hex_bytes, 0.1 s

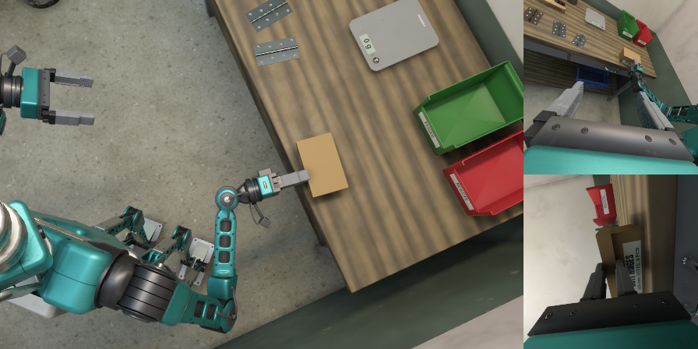R 107 1046 157, 96 3 28, -3 100 -1, 21. L -379 835 293, 87 50 4, 23 -32 -92, 94. Camera 1106, 0 99 15, 100 0 0

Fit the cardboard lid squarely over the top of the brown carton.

7FF81C801800800800C9D800800800800800800000
